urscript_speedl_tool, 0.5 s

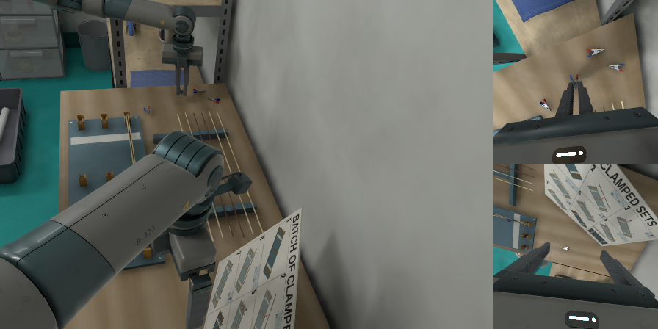R -23 615 358, 0 100 0, 41 0 -91, 128. L -109 866 1238, 1 100 1, 100 -1 7, 11. Base. Camera 917, 9 69 72, 99 -14 0

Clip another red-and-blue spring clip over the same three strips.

speedl(in_tool([-0.002, -0.001, -0.001, 0.00, 0.00, 0.00]), a=5) # right
rq_move(0) # right
speedl(in_tool([-0.058, -0.266, -0.006, -0.01, -0.02, -0.20]), a=5) # left
rq_move(240) # left
set_base([0.000, 0.000, 0.000])
